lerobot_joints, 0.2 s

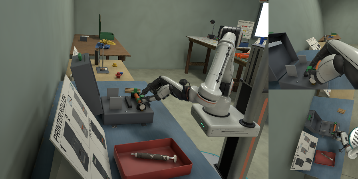R joints -55 23 100 -108 112 137, 591 277 134, 79 -19 -59, 5 -93 37, 0, tips 22 50 176, 24 78 178, 9 64 89, -15 61 80, -31 59 72. Torso joints 398. Camera 756 1184 527, -12 -92 -37, -99 10 7
{"j1.pos": -55.0, "j2.pos": 23.1, "j3.pos": 100.3, "j4.pos": -108.2, "j5.pos": 112.4, "j6.pos": 136.7, "grip.pos": 0, "thumb_x.pos": 21.6, "thumb_y.pos": 50.2, "thumb_z.pos": 175.7, "index_x.pos": 24.0, "index_y.pos": 77.6, "index_z.pos": 178.1, "middle_x.pos": 9.3, "middle_y.pos": 64.4, "middle_z.pos": 88.7, "ring_x.pos": -14.7, "ring_y.pos": 60.7, "ring_z.pos": 79.5, "little_x.pos": -31.2, "little_y.pos": 59.3, "little_z.pos": 72.3, "t1.pos": 398.0}

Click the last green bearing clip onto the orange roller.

{"j1.pos": -54.8, "j2.pos": 22.9, "j3.pos": 100.4, "j4.pos": -106.6, "j5.pos": 111.6, "j6.pos": 137.8, "grip.pos": 0, "thumb_x.pos": 23.3, "thumb_y.pos": 66.8, "thumb_z.pos": 170.2, "index_x.pos": 26.2, "index_y.pos": 60.6, "index_z.pos": 170.8, "middle_x.pos": 9.3, "middle_y.pos": 63.9, "middle_z.pos": 88.8, "ring_x.pos": -14.6, "ring_y.pos": 60.5, "ring_z.pos": 79.5, "little_x.pos": -30.3, "little_y.pos": 58.8, "little_z.pos": 72.7, "t1.pos": 398.1}
